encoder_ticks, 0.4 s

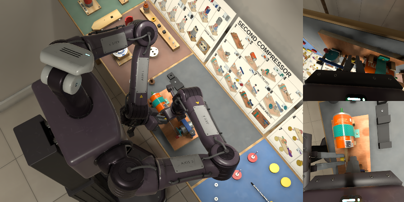R joints 74 20 -104 98 -61 -10 -107, 368 16 59, -8 20 -98, 100 2 -8, 0. L joints 78 2 -136 117 -59 -73 -146, 323 20 51, 64 -19 -74, -4 96 -28, 12. Torso joints 832. Base. Camera 99 -461 1516, 14 37 -92, 87 -49 -7
2886,2278,860,3160,1349,1930,836,0,2937,2072,498,3383,1380,1221,384,12,832,0,0,2048

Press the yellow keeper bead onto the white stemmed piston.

2886,2278,860,3160,1349,1930,836,0,3003,2049,459,3407,1475,1279,386,0,832,0,0,2048
